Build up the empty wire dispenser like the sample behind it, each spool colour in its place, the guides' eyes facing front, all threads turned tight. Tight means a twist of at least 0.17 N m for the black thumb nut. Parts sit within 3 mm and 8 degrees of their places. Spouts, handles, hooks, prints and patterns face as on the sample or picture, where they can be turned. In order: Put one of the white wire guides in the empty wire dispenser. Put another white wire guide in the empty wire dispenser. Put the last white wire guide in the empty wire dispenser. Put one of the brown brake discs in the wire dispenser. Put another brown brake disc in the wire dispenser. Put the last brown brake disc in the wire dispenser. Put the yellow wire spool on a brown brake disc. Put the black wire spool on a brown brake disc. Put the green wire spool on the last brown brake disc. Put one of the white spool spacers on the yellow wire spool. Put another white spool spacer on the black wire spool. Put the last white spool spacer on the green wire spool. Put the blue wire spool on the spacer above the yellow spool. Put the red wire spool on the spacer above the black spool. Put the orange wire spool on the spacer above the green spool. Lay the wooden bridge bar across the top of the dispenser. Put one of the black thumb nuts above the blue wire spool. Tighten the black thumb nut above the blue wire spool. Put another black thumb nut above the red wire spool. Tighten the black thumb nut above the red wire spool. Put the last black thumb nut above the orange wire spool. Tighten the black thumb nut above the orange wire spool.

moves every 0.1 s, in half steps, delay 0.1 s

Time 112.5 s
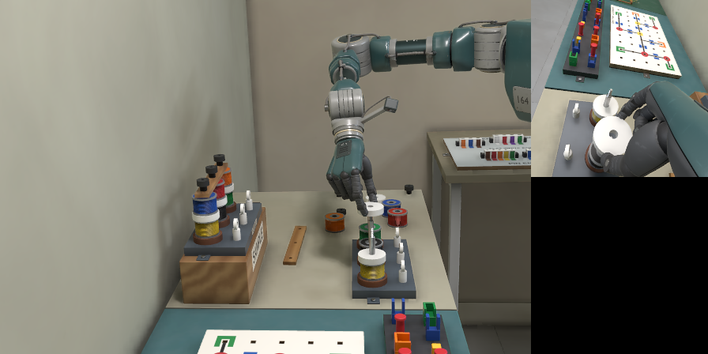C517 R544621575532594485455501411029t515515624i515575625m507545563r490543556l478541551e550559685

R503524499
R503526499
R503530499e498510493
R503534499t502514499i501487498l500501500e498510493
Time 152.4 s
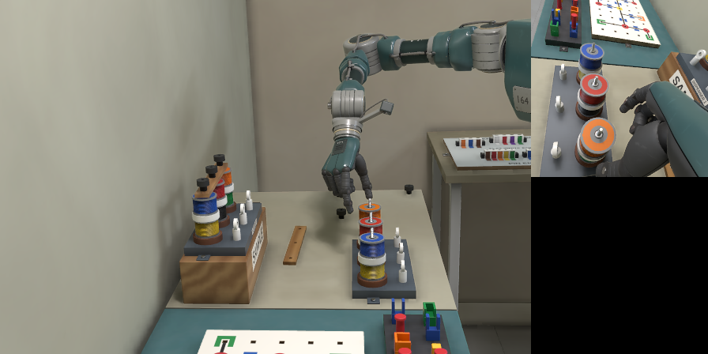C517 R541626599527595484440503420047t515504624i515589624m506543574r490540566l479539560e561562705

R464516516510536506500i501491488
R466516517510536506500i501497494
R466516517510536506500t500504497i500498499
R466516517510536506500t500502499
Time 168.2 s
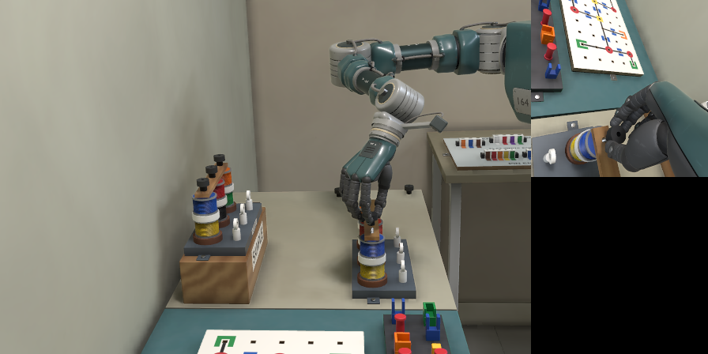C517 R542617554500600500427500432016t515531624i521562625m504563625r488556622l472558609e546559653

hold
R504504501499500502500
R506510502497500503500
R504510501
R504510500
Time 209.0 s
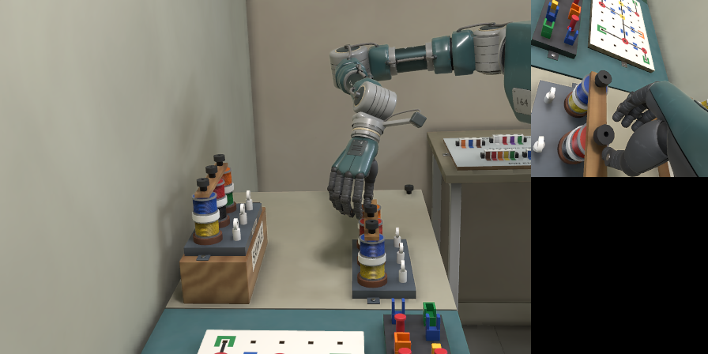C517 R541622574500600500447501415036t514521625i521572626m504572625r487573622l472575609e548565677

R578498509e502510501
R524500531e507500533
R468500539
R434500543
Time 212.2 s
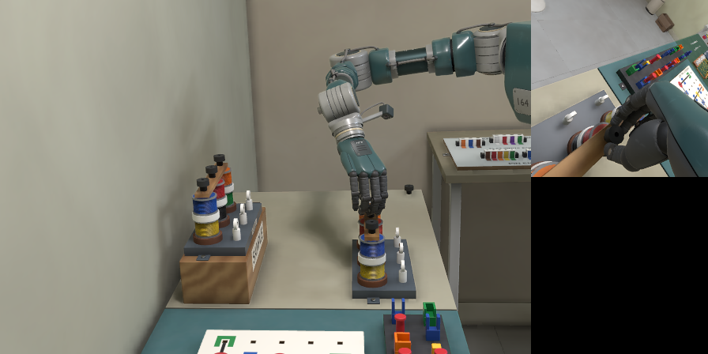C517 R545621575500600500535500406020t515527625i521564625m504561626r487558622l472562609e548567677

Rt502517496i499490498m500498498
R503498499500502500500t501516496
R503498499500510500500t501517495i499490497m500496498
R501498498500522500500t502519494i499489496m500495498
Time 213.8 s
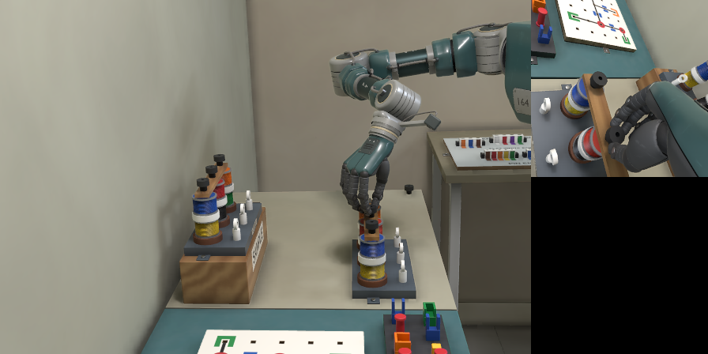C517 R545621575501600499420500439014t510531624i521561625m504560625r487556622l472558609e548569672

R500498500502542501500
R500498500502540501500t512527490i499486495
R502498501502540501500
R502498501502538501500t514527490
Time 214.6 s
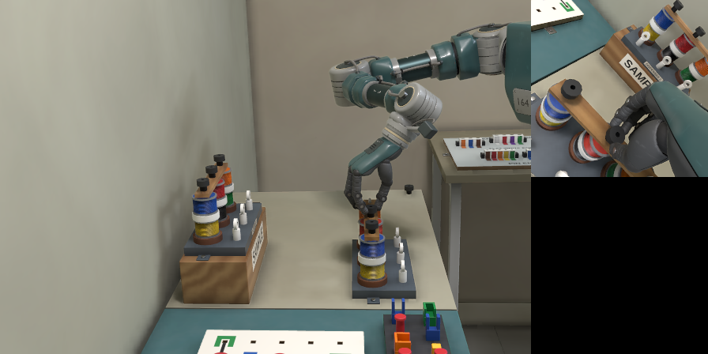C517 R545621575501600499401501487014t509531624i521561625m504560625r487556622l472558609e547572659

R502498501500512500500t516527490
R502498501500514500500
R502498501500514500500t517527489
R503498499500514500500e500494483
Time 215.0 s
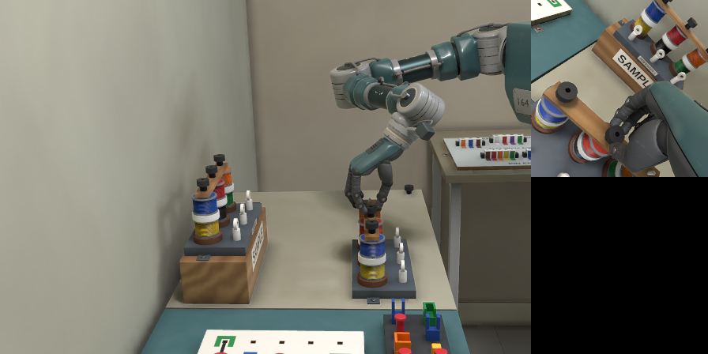C517 R545621575500600499400500496014t509531624i521561625m504560625r487556622l472558609e547573657

R503498499500514500500
R503498499500514500500t518527489i499485494
R503498499500514500500e500494483
R501498498502516501500
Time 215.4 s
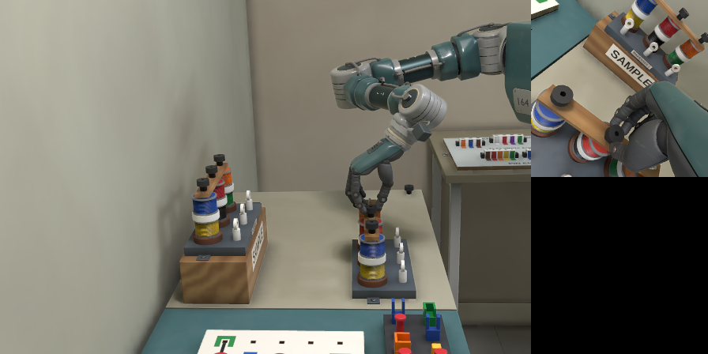C517 R545621576500600499400500505013t510532623i522562625m503560624r487556622l472558609e547572654

R501498498502524501500e499484476
R501498496501534498500e499480470
R503500499500498500500t518527489i497484494e500504504
Re501510515
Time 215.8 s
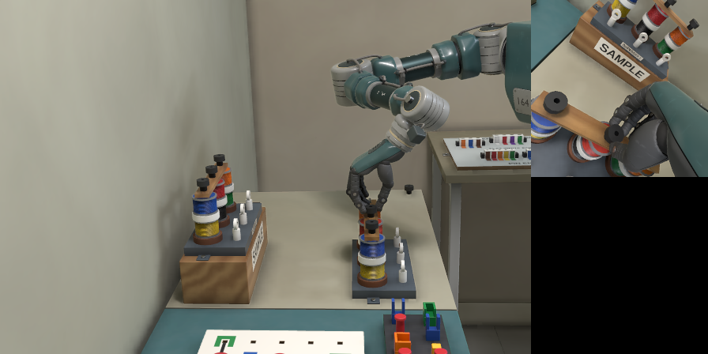C517 R545621576500600500402500521013t509532623i523561625m504559624r487556622l472558609e547570650

hold
hold
hold
R501498498t512524492i499484495m500497499
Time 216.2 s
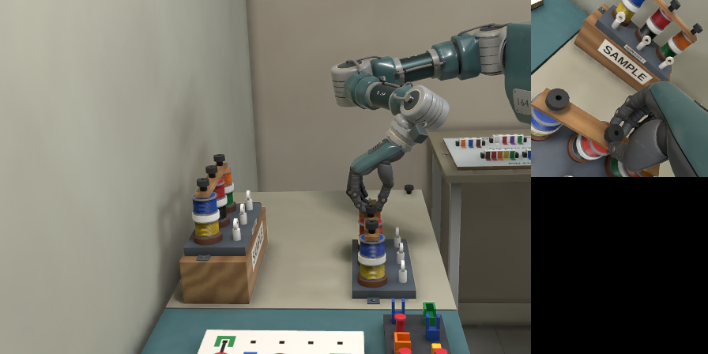C517 R545621576500600500401500513013t511532624i521562625m503558624r487556622l472558609e547571652

R501496498t508511497i499493498m500499499e499488497
Rt500499500i499500500m500501500e499488497
Ri499501500r500501500l500501500
R503498499500502500500t501499500i500502500m500502500r500502500l500502500
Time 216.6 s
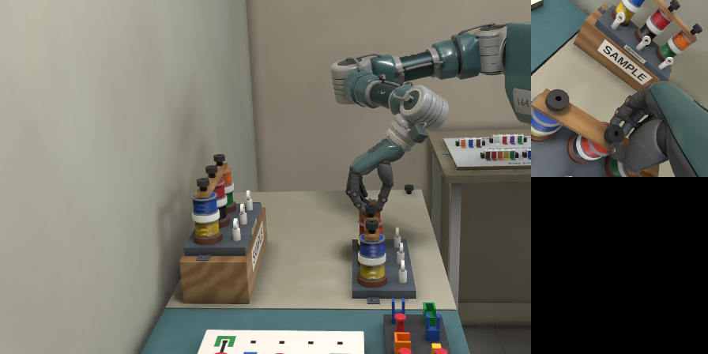C517 R545621576500600500401500514015t509530624i521563626m503559624r487556622l472558609e547569652

Rt502499500i500503500m500502500r500503500l500503500
R505498498t502497500i500504500m500504500r500505500l500505500e498490499
R503494499t504491500i500509500m500511501r500510499l498514500e497482501
R500482504t505489500i500508500m501512501r500515500l499514500e496466505
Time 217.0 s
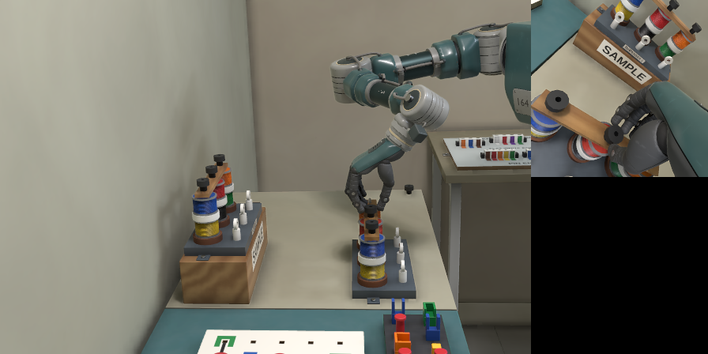C517 R545621576500600500401500514022t510528624i521567626m503562624r487560622l472562609e546568651

R497472514500498500500t503493501r500512500l500511500e495456519
R487470534500492500500t502498500l501505500e497458542
R478474556500488500500l501502500
R471486579500486500500t501501500
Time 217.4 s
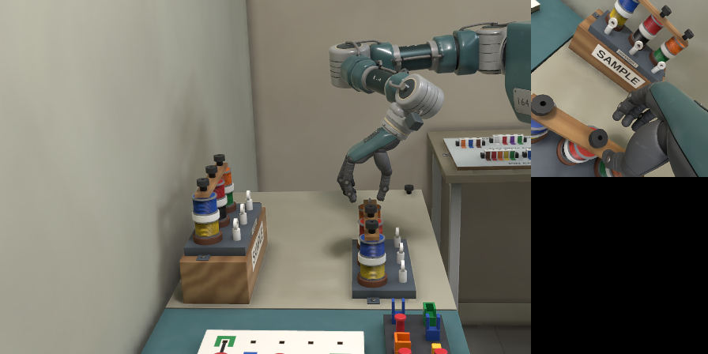C517 R542615581500600500401500511039t514519624i521574626m504573625r487574622l472576609e546560656

R468498593500482500500
R472512601502480501500
R477520603502478501500
R483522603500478500500
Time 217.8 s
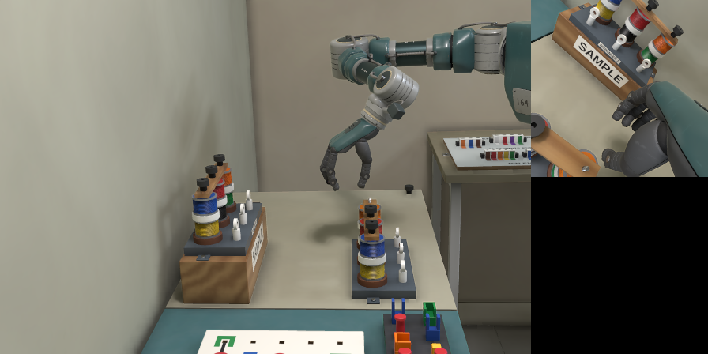C517 R536616601500600500400500497038t515520624i521574626m504573625r487574622l472576609e549559680

R490524603500478500500
R498526604500478500500
R506528605500476500500
R517526605500476500500
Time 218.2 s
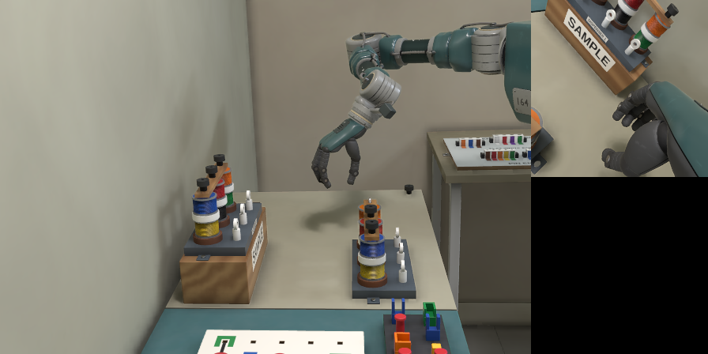C517 R534621623500600500402500480038t515520624i521574626m504573625r487574622l472576609e562561707

R525526602502476501500
R534528599502476501500
R542528596500478500500
R550526592500478500500
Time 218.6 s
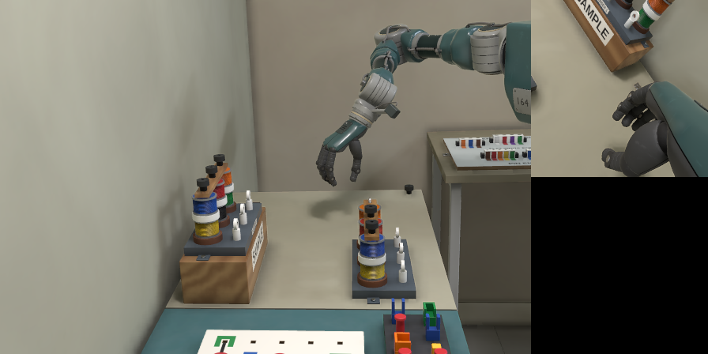C517 R539627645500600500407500463038t515520624i521574626m504573625r487574622l472576609e585559729

R557526591500478500500e630478553
R564526585500478500500
R569526581500478500500
R575526577500478500500
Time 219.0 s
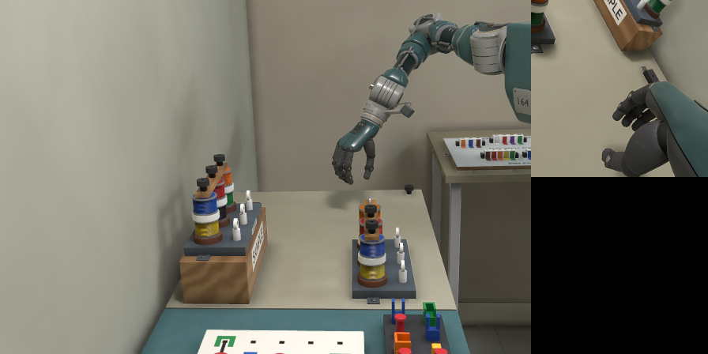C517 R551633664500600500414500448038t515520624i521574626m504573625r487574622l472576609e612554740

R579526572500480500500
R583526567500480500500
R585526563500480500500
R583524558501482498500
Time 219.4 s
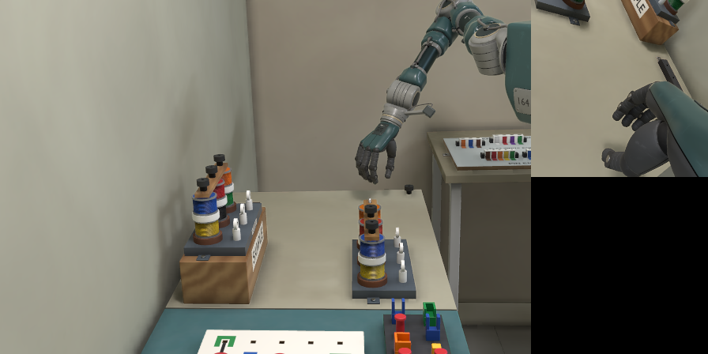C517 R569638680500600499423499436038t515520624i521574626m504573625r487574622l472576609e631541740

R581524551501484498500
R572522541500486500500
R559520531500488500500e479468488
R536520518e480490496
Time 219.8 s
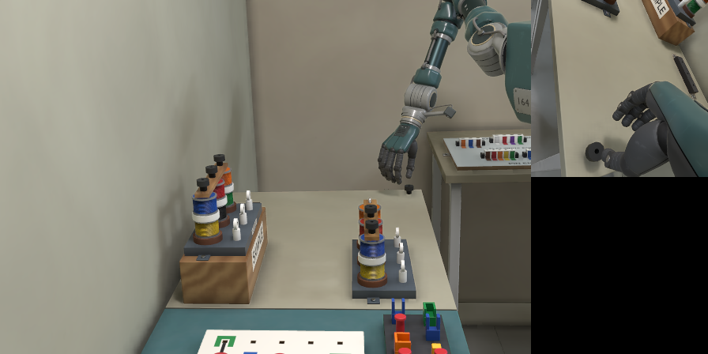C517 R585643691499600499431499428038t515520624i521574626m504573625r487574622l472576609e633525736

R517522507501496498500
R507516498
hold
R501500498
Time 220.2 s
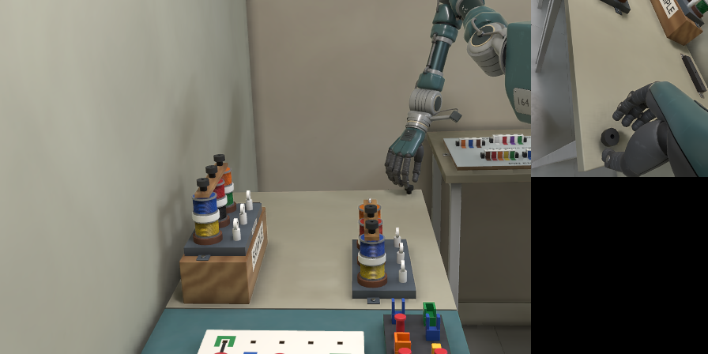C517 R589646693500600499433500426038t515520624i521574626m504573625r487574622l472576609e631525736

hold
hold
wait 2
R500500496
hold
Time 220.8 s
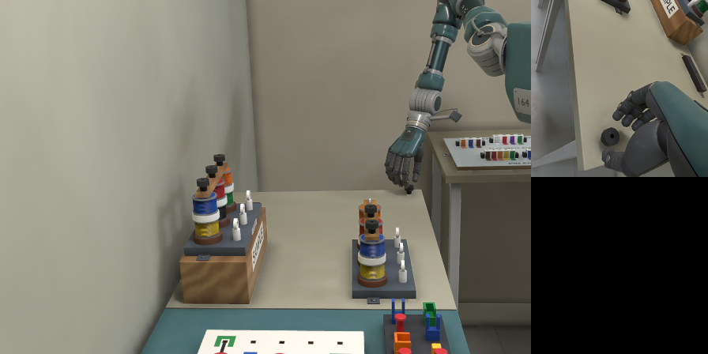C517 R588646693500600500433500426038t515520624i521574626m504573625r487574622l472576609e630525736

hold
R499500497
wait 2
R499508497t500505500i500494500m500495500r500495500l500495500
R500518496502500501500
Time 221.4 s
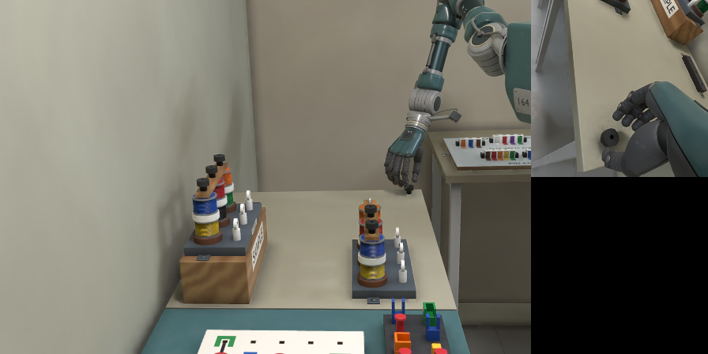C517 R588646692500600500433500426038t515520624i521574626m504573625r487574622l472576609e630526736

R500520496t500505500i500493500m500495500r500494500l500495500
R499516497t500504500i500493499m500495500r500494500l500495500
Rt500504500i500493499m500495500r500494500l500495500
Rt500504500i500494500m500495500r500494500l500495500
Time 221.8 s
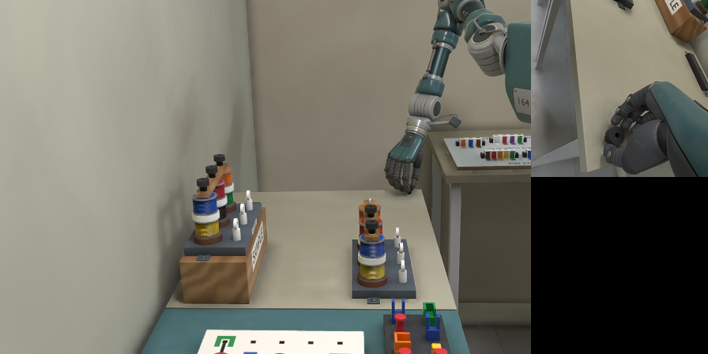C517 R588650692500600500433500426024t515526624i521565625m504566625r487566622l472569609e632530738

R501500496t500504500i500496500m500495500r500494500l500495500
Rt500499500i500501500m500495500r500494500l500495500
Rm500495500r500494500l500495500
Rm500495500r500494500l500495500
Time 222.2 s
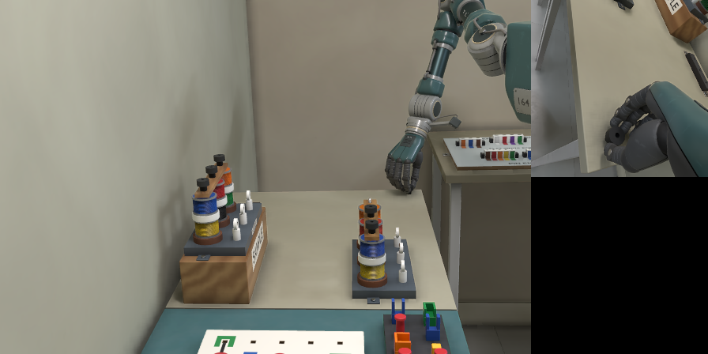C517 R588650692500600500433500426020t515527625i521563626m504561625r487559622l472563609e632531738

Rt500507498i500496499m500500499r500498500l500496500
Rt500512498i499494499
Rt500510498i499495499
Rt501507499m500498499
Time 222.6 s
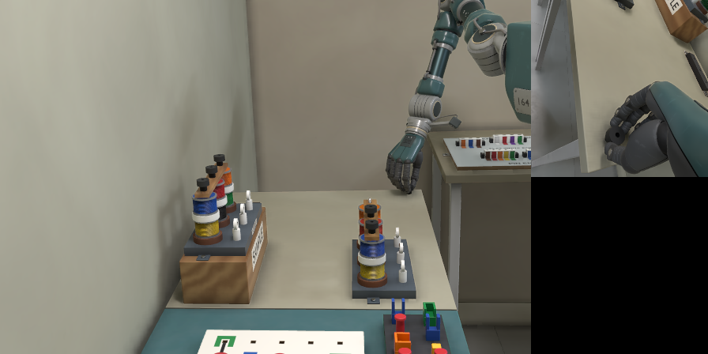C517 R588650692500600500433500426018t515529624i521562626m504561625r487555622l472558609e632531738

Rt501507498i500494498
Rt501509498i500493498m500496499
Rm500497499
R499498497
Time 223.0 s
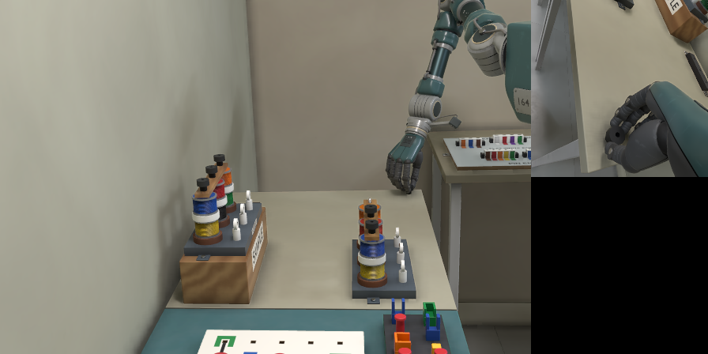C517 R588650692500600500433500426017t515529624i521562625m504560625r487556622l472558609e632531738

R490490494
R477482489
R457476479
R437476469500502500500
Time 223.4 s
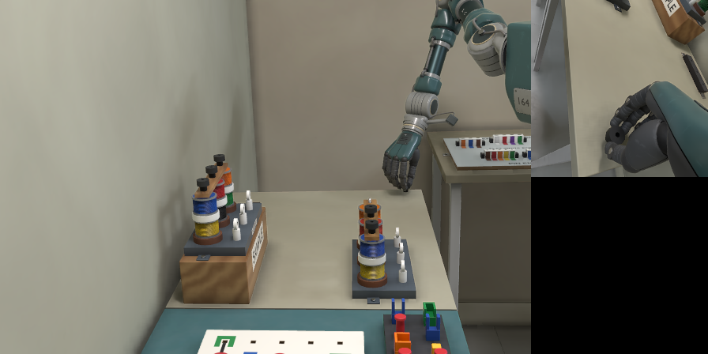C517 R585648691500600500433500426017t515529624i521562625m504560625r487556622l472558609e630529737

R420474458
R410472450500502500500
R407470442
R408468438499502502500
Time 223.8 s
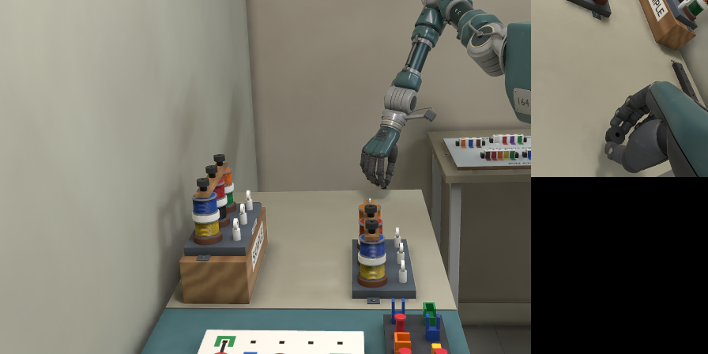C517 R567642682501600500432501427017t515529624i521562625m504560625r487556622l472558609e621530737

R413466432499504502500e454544503
R420466426
R426464420
R435466413499502502500
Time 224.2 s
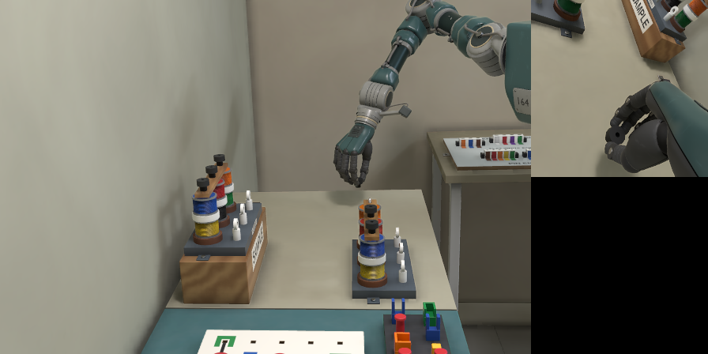C517 R549635668501600500431500428017t515529624i521562625m504560625r487556622l472558609e609539737

R445464405499504502500
R455464401
R470464396
R484464393502502501500
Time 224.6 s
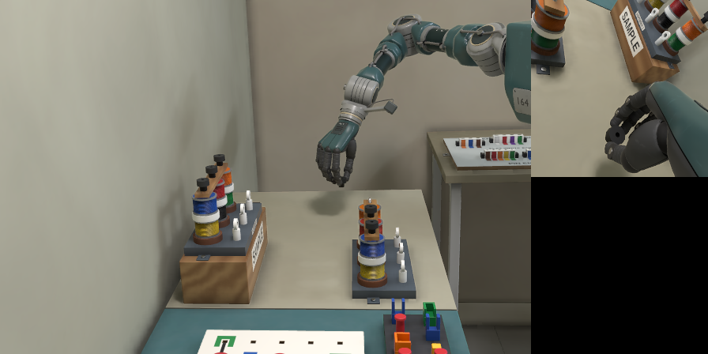C517 R537628648500600500429500429017t515529624i521562625m504560625r487556622l472558609e595554734

R498464390502504501500
R509466390499504502500
R519468391e427556429
R529470393e428546420
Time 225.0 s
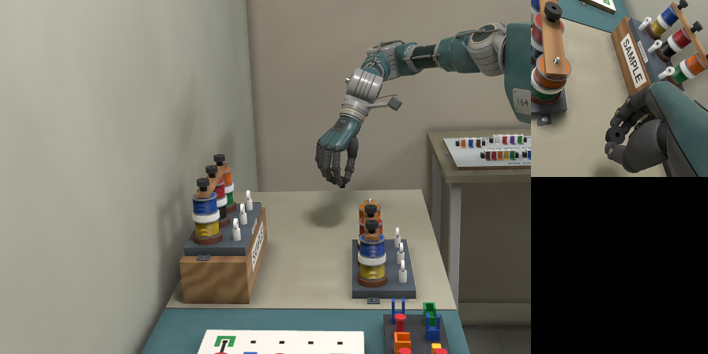C517 R536621624500600500428500431017t515529624i521562625m504560625r487556622l472558609e578569723

R536472396500502500500e431540413
R540476402
R539480416
R536488435t501510498i500493498
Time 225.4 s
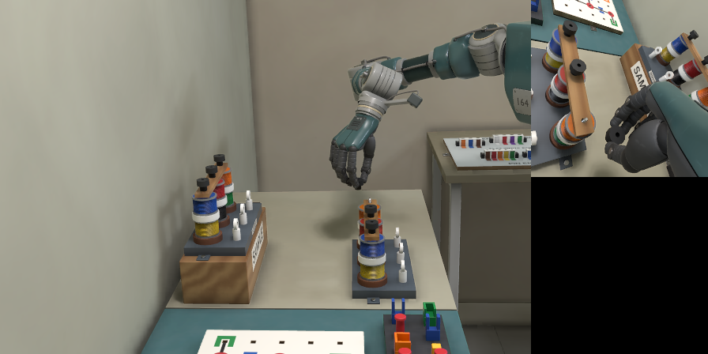C517 R543615603500600500427500432017t515529624i521562625m504560625r487556622l472558609e563579704

R523504462
R513516484
R506514496500502500500
Rt501508498
